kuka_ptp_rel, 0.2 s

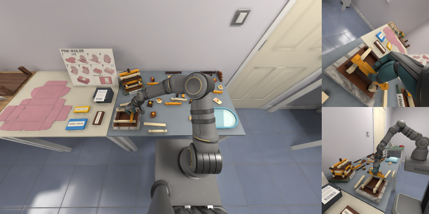R joints 1 49 48 104 -8 18 -54, 367 360 89, 0 0 -100, 0 100 0, 10, tips 13 27 105, 17 49 106, 4 50 105. Torso joints 587. Base. Head 0 58. Camera 9 159 745, 53 0 -85, 0 -100 0

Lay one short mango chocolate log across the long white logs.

PTP_REL {A1 -0.29, A2 0.62, A3 -0.44, A4 0.31, A5 -0.55, A6 -0.96, A7 -0.54}
GRIP(0.0)
